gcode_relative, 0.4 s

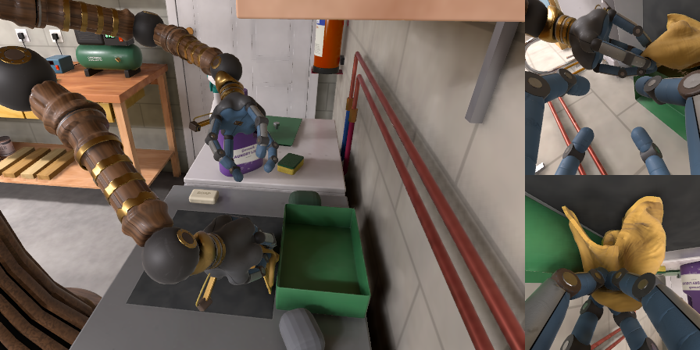R 867 65 91, 28 77 -58, -49 63 60, 5, tips 0 -19 183, 6 -8 178, -8 5 174, -14 -4 182. L 818 147 249, 42 -76 -50, -57 21 -79, 80, tips 0 50 179, 50 0 179, 0 -49 179, -49 0 179. Base. Camera 1005 -462 610, -21 83 -52, 97 25 0

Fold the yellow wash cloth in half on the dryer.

T1 G91 G1 X6.6 Y-35.0 Z1.5 A0.0 B0.0 C0.0 S0.5
T2 G91 G1 X-12.6 Y25.8 Z-41.1 A7.4 B0.7 C1.9 S79.6
M100 (base) 0.2 -0.7 -0.1
